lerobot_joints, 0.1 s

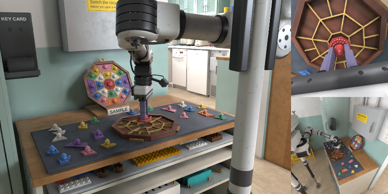R joints -95 99 105 121 90 72 97, 572 249 64, 1 0 -100, -85 52 -1, 25. Torso joints 649. Base. Camera -309 513 365, 93 -29 -24, -30 -95 -3
{"j1.pos": -95.0, "j2.pos": 99.0, "j3.pos": 105.3, "j4.pos": 120.7, "j5.pos": 90.2, "j6.pos": 71.8, "j7.pos": 97.1, "grip.pos": 22, "t1.pos": 649.0, "forward.pos": 0.0, "left.pos": 0.0, "turn_left.pos": 0.0}

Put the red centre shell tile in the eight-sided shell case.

{"j1.pos": -94.7, "j2.pos": 98.5, "j3.pos": 106.1, "j4.pos": 120.6, "j5.pos": 91.1, "j6.pos": 71.4, "j7.pos": 96.7, "grip.pos": 0, "t1.pos": 649.0, "forward.pos": 0.0, "left.pos": 0.0, "turn_left.pos": 0.0}
